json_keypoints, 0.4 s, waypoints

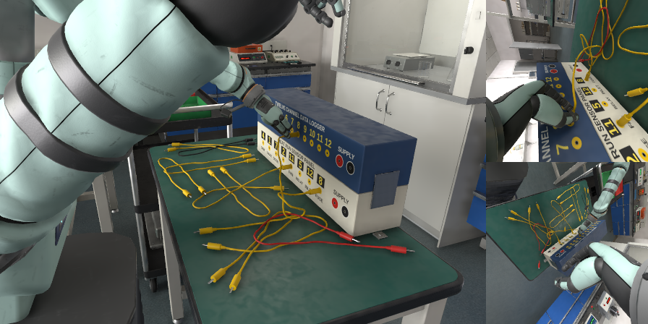R 498 -100 453, 46 -39 -80, 0 90 -44, 8, tips 13 25 105, 13 54 105, 6 37 63. L 594 267 159, 64 10 -77, -21 98 -5, 0, tips 14 -29 105, 14 -43 105, 6 -38 53. Base. Camera 255 -554 458, 24 89 -39, 97 -26 -1
{"right": {"points": [442.8, -53.0, 549.0, 497.6, -112.1, 459.0, 497.6, -87.0, 446.8], "thumb": [12.9, 24.5, 104.7], "index": [12.6, 53.5, 105.5], "middle": [5.5, 36.6, 62.9]}, "left": {"points": [517.6, 254.3, 251.0, 591.7, 276.3, 158.7, 596.0, 256.8, 159.7], "thumb": [13.9, -29.3, 105.0], "index": [14.5, -42.6, 104.9], "middle": [5.7, -37.8, 52.8]}, "base": [0.0, 0.0, 0.000]}

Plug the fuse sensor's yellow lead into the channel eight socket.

{"right": {"points": [444.6, -52.2, 547.8, 500.3, -110.8, 458.0, 500.2, -85.8, 445.9], "thumb": [13.0, 24.5, 104.7], "index": [13.0, 53.9, 105.8], "middle": [5.5, 36.3, 62.3]}, "left": {"points": [514.6, 256.9, 249.8, 588.3, 278.3, 157.0, 592.6, 258.8, 158.1], "thumb": [13.6, -42.1, 100.8], "index": [15.8, -32.7, 100.8], "middle": [5.7, -37.9, 52.7]}, "base": [0.1, 0.1, 0.000]}
